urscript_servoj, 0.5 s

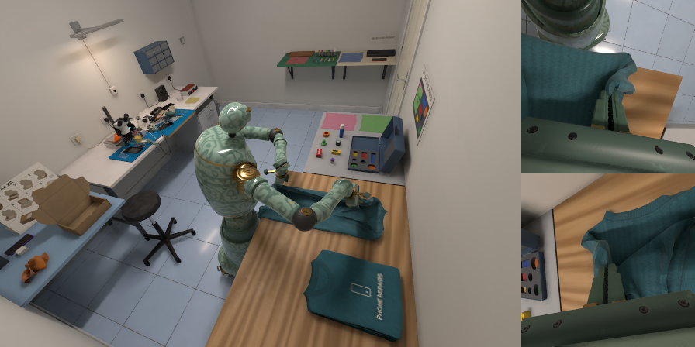R joints 87 68 -89 99 -135 57 67, 605 -392 888, 60 3 -80, -51 -76 -41, 4. L joints 84 -11 -94 100 130 -136 -57, 295 -67 859, 0 27 -96, 65 73 21, 3. Torso joints 268. Base. Camera -21 -1035 1884, 16 73 -67, 93 -33 -14
servoj([1.5103, 1.1893, -1.5475, 1.7300, -2.3543, 0.9879, 1.1683]) # right
rq_move(247) # right
servoj([1.4630, -0.1881, -1.6445, 1.7528, 2.2771, -2.3719, -0.9936]) # left
rq_move(247) # left
set_torso([0.268])
set_base([0.000, 0.000, 0.0000])

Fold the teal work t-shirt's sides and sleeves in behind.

servoj([1.3994, 1.2363, -1.5516, 1.6964, -2.2973, 0.7948, 1.2011]) # right
rq_move(246) # right
servoj([1.3901, -0.2323, -1.6773, 1.6982, 2.2139, -2.3924, -0.9820]) # left
rq_move(246) # left
set_base([0.000, 0.000, -0.0002])
